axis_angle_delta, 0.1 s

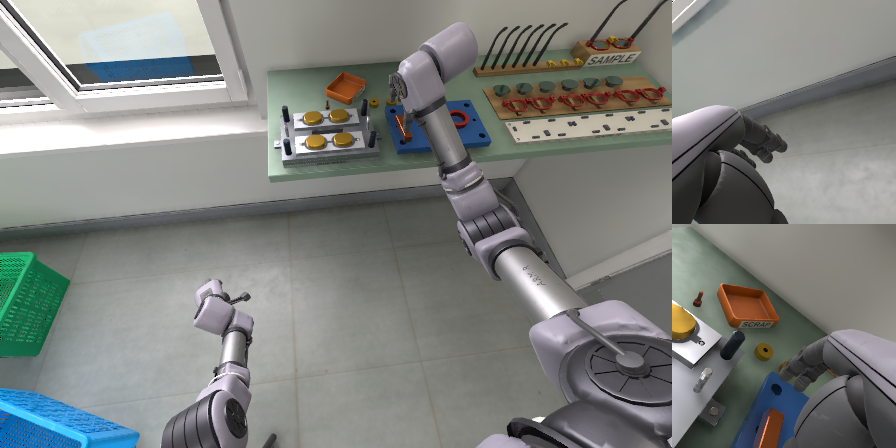R 567 -525 910, 0 0 -100, 85 -53 0, 90, tips 15 -5 124, 25 99 125, 5 99 125, -11 40 66, -27 38 60. L 617 79 479, 0 0 -100, -100 0 0, 96, tips 15 12 123, 26 -105 124, 5 -106 125, -16 -106 122, -40 -102 103. Base. Camera 212 -41 1384, 38 -31 -87, -62 -78 0

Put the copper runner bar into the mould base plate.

right position: -1.4 -1.2 -1.0; gripper: 9.0; thumb: 0.0 0.0 0.0; index: 0.0 0.0 0.0; middle: 0.0 0.0 0.0; ring: 0.0 0.1 -0.1; little: 0.0 0.0 0.0
left position: 0.0 0.0 0.0; rotation: 0.85 -0.51 0.10 0.1
base: 0.0 0.0 0.0
